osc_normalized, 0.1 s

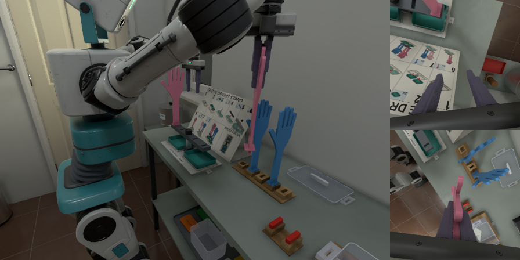R 415 -364 404, 1 -1 -100, 77 -64 1, 8. L 564 239 259, 0 0 -100, -37 93 0, 54. Base. Camera -17 -749 497, 48 79 -39, 86 -51 2

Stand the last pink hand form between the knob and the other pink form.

[-0.055, 0.133, 0.022, -0.001, 0.000, 0.188, 1.00, 0.000, 0.000, 0.000, 0.000, 0.000, 0.000, 0.16, 0.000, 0.000, 0.000]
